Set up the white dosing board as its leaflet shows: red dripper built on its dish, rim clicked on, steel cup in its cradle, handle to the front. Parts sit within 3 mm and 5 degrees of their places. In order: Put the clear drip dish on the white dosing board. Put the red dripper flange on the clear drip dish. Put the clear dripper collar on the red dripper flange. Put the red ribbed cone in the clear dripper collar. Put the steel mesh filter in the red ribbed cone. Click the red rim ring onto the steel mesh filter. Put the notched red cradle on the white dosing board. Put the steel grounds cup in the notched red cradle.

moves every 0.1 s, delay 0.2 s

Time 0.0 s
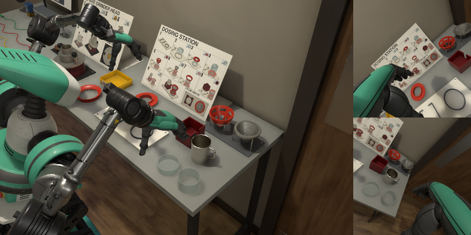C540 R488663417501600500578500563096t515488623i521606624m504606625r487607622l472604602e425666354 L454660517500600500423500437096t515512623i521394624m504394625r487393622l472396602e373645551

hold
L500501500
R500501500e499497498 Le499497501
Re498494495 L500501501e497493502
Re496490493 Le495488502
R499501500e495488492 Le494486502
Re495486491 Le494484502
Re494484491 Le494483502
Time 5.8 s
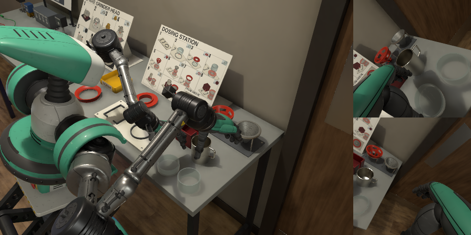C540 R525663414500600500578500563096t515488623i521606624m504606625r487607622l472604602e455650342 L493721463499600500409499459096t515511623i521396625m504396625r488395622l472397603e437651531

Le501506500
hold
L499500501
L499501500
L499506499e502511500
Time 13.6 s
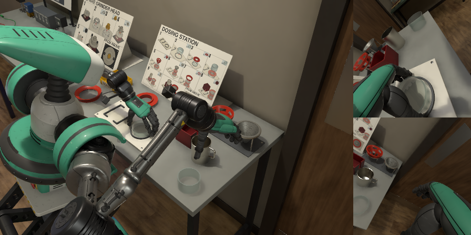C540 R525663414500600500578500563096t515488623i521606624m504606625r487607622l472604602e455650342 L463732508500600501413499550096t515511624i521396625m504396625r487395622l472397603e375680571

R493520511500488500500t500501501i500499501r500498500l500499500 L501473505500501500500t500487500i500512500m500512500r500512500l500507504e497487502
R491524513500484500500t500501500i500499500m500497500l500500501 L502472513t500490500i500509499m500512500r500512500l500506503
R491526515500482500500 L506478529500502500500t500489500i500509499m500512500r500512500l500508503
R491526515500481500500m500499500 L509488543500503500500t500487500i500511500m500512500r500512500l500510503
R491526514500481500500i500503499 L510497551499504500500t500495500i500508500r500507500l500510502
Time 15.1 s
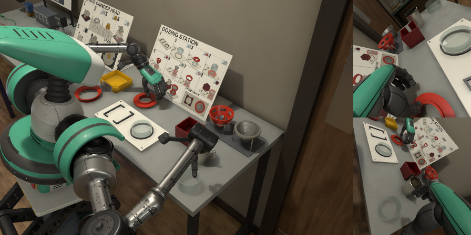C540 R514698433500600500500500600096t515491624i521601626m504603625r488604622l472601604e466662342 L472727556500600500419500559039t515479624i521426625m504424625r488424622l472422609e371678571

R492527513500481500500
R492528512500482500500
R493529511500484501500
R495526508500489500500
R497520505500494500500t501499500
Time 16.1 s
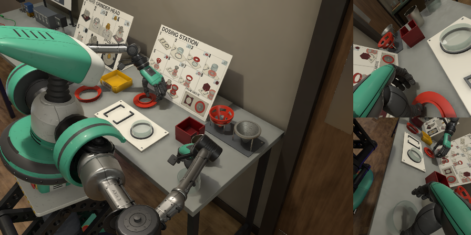C540 R508719441500600500460500591096t516490624i521601626m504603625r488604622l472601604e481666348 L473728556500600500419500559043t515482625i521424625m504424625r488424622l472422609e371679571

hold
R501499500
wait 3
L498505500
L497511500
L497517501
L498518501
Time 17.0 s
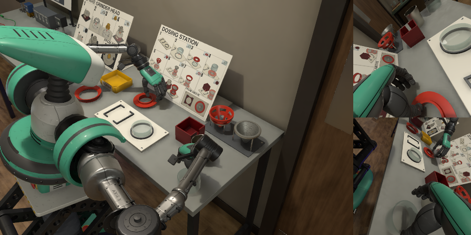C540 R508719441500600500460500592096t515490624i521601626m504603625r488604622l472601604e481666349 L472728556500600500419500559043t515482625i521424625m504424625r488424622l472422609e371679571

L498515500
L499510500
L500505500
hold
hold
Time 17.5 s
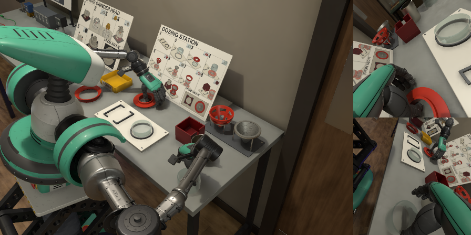C540 R508719442500600500460500592096t515490624i521601626m504603625r488604622l472601604e481666349 L471736556500600500419500559043t515482625i521424625m504424625r488424622l472422609e370682570

Lt500497500i500503500m500503500r500503500l500503500
Lt500494500i500505500m500505500r500505500l500505500
Lm500505500r500505500l500505500
Lt500495500i500505500m500505500r500505500l500505500
Lt500495500i500505500m500505500r500505500l500505500
Lt500495500i500505500m500505500r500505500l500505500
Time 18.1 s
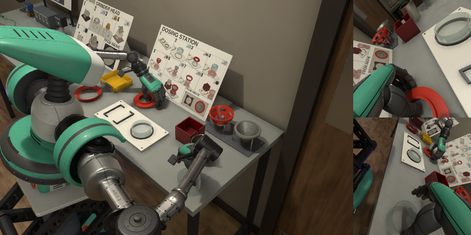C540 R508719441500600500460500592096t515490624i521601626m504603625r488604622l472601604e481666349 L471737556500600500419500559032t515476625i521429625m504429625r488429622l472427609e370682570

Lt500495500i500505500m500505500r500505500l500505500
Lt500495500i500505500m500505500r500505500l501506500
Lt500500499i500503500m500500499r500505500l501506500
Lt500495498m500500499r500504500
Lt501490497i500503499m500501499
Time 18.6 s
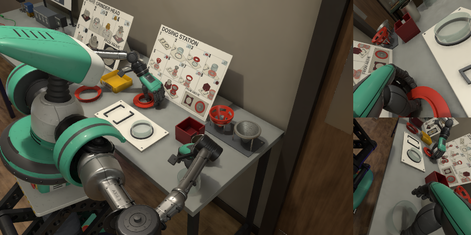C540 R508719441500600500460500592096t515490624i521601626m504603625r488604622l472601604e481666349 L471737556500600500419500559022t515472625i521435626m504435626r488437622l472435609e370682570

Lm500502500
L500498500i500504498
L500493500i500505498m500503499r500501500
L500485499
L500475496t500493498
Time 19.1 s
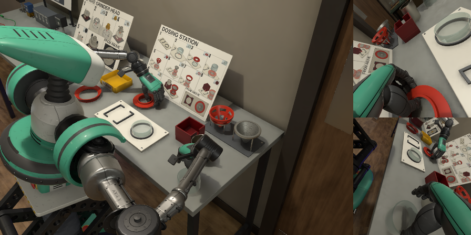C540 R508719441500600500460500592096t515490624i521601626m504603625r488604622l472601604e481666349 L471736556500600500419500559021t516470624i521434625m504435625r488439622l473438609e370682570

L499469491500499501500e500487501
L499472479
L500479466500498500500
L501485456500497500500
L501487451500497500500
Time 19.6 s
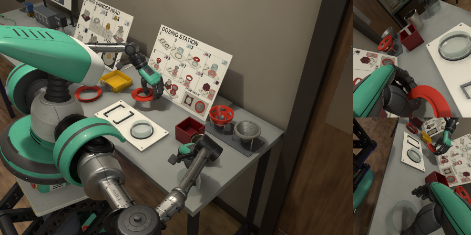C540 R508719441500600500460500592096t515490624i521601626m504603625r488604622l472601604e481665348 L471724550500600500419500558020t516470624i521435625m504435625r488440622l473438609e370677571

L501491448500497500500
L501494447500497500500e515493501
L501496448500497500500
L501499448500497501500
L501503451499497500500
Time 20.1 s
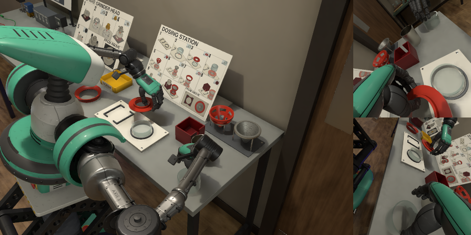C540 R508719441500600500460500592096t515490624i521601626m504603625r488604622l472601604e481666349 L472719524500600500415500553020t516470624i521435625m504435625r488440622l473438609e375675571

L500507456499498500500
L500511470
L500513483500499500500
L500509493
hold
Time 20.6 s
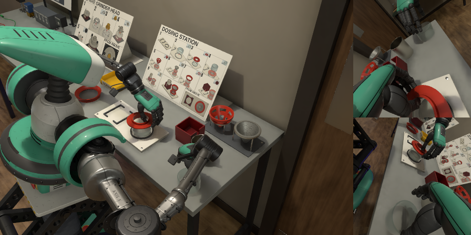C540 R508719441500600500460500592096t515490624i521601626m504603625r488604622l472601604e481666349 L473722503500600500414500550020t516470624i521435625m504435625r488440622l473438609e387675570

hold
hold
R501506500 L500502501503500499500
R502512501 L501504502505500498500
R502517501 L501504501505500498500
R502518500500500499500 L500503501504500499500
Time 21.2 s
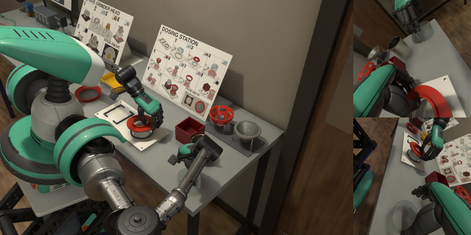C540 R509720441500600500460500592096t515490624i521601626m504603625r488604622l472601604e481666349 L473724502500600501413500550020t516470624i521435625m504435625r488440622l473438609e388676570

R501516500 L500503501
R500511500 L500504501
L500505500
L499506500
L499506500t499493499m501504499
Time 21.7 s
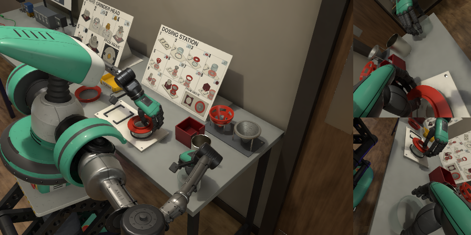C540 R509728442500600500460500592096t515490624i521601626m504603625r488604622l472601604e483666349 L473726503502600507413498550020t516470624i521435625m504435625r488440622l473438609e389676570

L500505500
R499500500
hold
hold
hold
